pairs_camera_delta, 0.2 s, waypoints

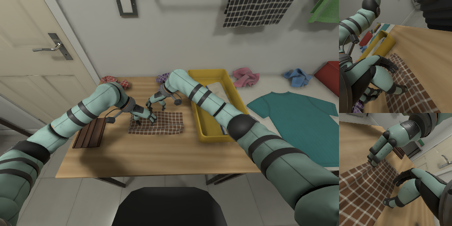R -63 -19 621, 0 59 81, -100 0 0, 47, tips 12 10 105, 18 69 105, 3 69 106. L -108 48 564, 0 59 80, -100 0 0, 47, tips 12 -9 105, 18 -69 106, 3 -70 105. Base. Head 0 46. Camera 550, 0 -59 -81

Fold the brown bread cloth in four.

R: position x=+0 y=+0 z=+1 grip=-1 thumb thumb_x=+0 thumb_y=+0 thumb_z=+0 index index_x=+0 index_y=+0 index_z=+0 middle middle_x=+0 middle_y=+0 middle_z=+0 | L: position x=+3 y=+1 z=+1 grip=-1 thumb thumb_x=+0 thumb_y=+0 thumb_z=+0 index index_x=+0 index_y=+1 index_z=+0 middle middle_x=+0 middle_y=+0 middle_z=+0 | base forward=+0 left=+0 turn_left=+0.0
